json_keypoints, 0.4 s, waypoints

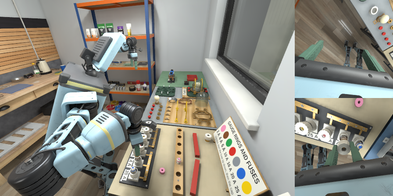R 250 -446 966, 0 0 -100, -5 -100 0, 33. L 479 282 1157, 0 0 -100, 0 -100 0, 110. Base. Camera 164 -874 1461, 30 83 -47, 93 -37 -6
{"right": {"points": [249.9, -446.2, 1085.7, 251.3, -420.0, 965.6, 248.7, -472.5, 965.7]}, "left": {"points": [478.8, 281.8, 1276.8, 478.9, 216.8, 1156.8, 478.7, 346.8, 1156.7]}, "base": [0.0, 0.0, 0.000]}

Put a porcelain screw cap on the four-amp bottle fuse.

{"right": {"points": [249.8, -445.3, 1077.5, 250.2, -435.2, 957.5, 249.4, -455.4, 957.5]}, "left": {"points": [478.6, 282.1, 1276.8, 478.7, 217.0, 1156.9, 478.5, 347.0, 1156.8]}, "base": [-0.1, 0.0, 0.000]}
